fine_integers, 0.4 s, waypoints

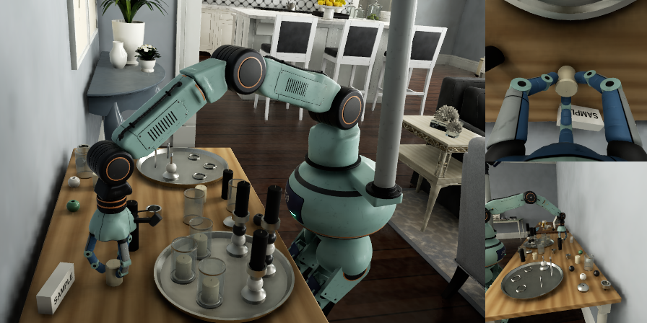R 575 276 43, 0 0 -100, 50 86 0, 31, tips 0 -22 147, 21 12 146, -21 12 147. Base. Camera 521 1090 650, -24 -89 -39, -97 22 9
57487,27650,4283,-8157,-30298,-6,3075,0,-2238,14669,2059,1173,14638,-2077,1211,14650,0,0,0

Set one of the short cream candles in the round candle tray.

57297,27435,5425,-8166,-30331,114,1575,0,-1466,14329,1008,597,14210,-1183,635,14231,-63,4,-2
